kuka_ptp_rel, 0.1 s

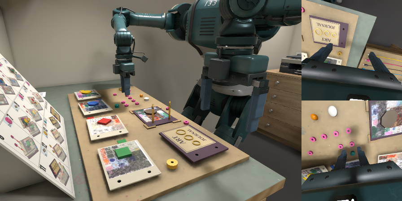R joints 96 25 -111 103 -89 71 -104, 423 -76 881, 0 0 -100, 0 100 0, 32. L joints 92 85 -94 116 -91 88 -149, 366 399 945, 0 0 -100, 0 100 0, 110. Torso joints 391. Base. Camera 664 649 1097, -42 -85 -32, -90 45 -1

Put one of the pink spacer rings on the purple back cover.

R: PTP_REL {A1 -0.20, A2 -0.49, A3 -1.04, A4 -0.35, A5 -0.31, A6 -1.09, A7 0.20}
